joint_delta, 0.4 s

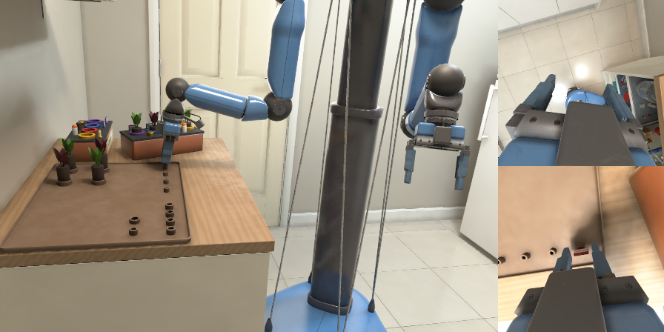R joints 59 -5 109 1 -94 -5, 266 -523 47, 10 -14 -99, -81 -58 0, 40. L joints 10 -10 136 0 -104 0, 410 273 177, 37 7 -93, 17 -99 -1, 94. Torso joints 787. Base. Camera 1378 248 495, -87 -37 -33, -41 91 5

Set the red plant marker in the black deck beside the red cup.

R500500499500500500483 B500500500
